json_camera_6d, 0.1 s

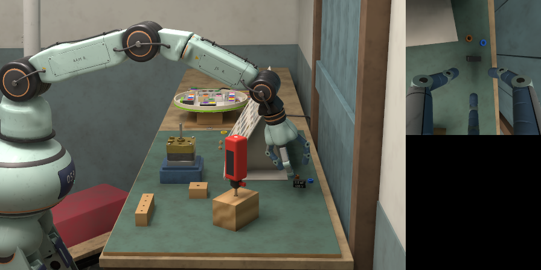R 250 89 1748, 34 86 38, 73 2 -69, 62, tips 0 -39 146, 34 20 147, -33 20 146. Base. Camera 693, -2 -96 -29
{"arm": {"position": [0.250, 0.089, 1.748], "rotation": [0.599, -0.507, 0.620, 0.726, 0.017, -0.688], "gripper": 0.062, "thumb": [0.000, -0.039, 0.146], "index": [0.034, 0.020, 0.147], "middle": [-0.033, 0.020, 0.146]}, "base": [0.000, 0.000, 0.000]}

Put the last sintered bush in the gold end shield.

{"arm": {"position": [0.257, 0.100, 1.765], "rotation": [0.598, -0.510, 0.618, 0.724, 0.013, -0.690], "gripper": 0.062, "thumb": [0.000, -0.039, 0.146], "index": [0.035, 0.019, 0.147], "middle": [-0.033, 0.020, 0.146]}, "base": [0.000, 0.000, 0.000]}
